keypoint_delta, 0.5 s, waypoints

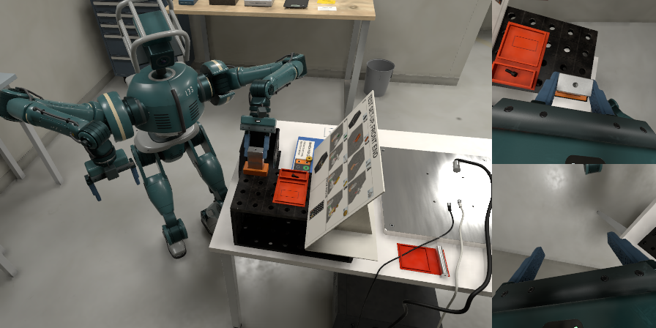R -425 754 724, 0 100 0, 85 0 52, 110. L 0 741 848, -13 79 -60, -98 0 21, 50. Base. Camera 1022, -3 68 73, 100 4 0

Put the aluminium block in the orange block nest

R500500500 L500511501515499496487499502 B500500500
